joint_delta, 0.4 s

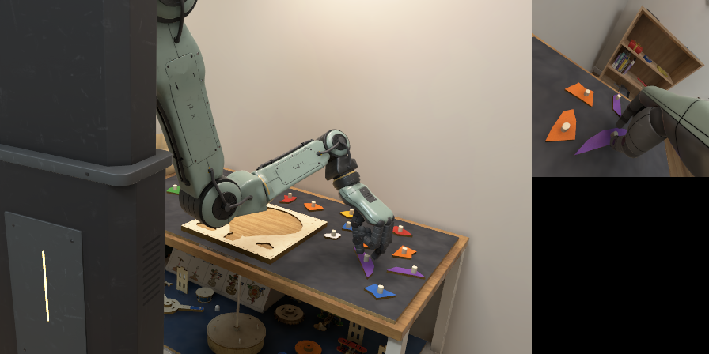R joints 29 13 95 -37 -97 70, 465 -349 45, 0 0 -100, -30 -96 0, 8, tips 19 37 149, 21 75 150, 8 52 90, -13 48 80. Torso joints 643. Base. Camera -655 -477 579, 89 32 -32, 36 -93 8

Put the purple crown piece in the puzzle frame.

R500497489501512509499t500502500i500501500m500500500r500500500
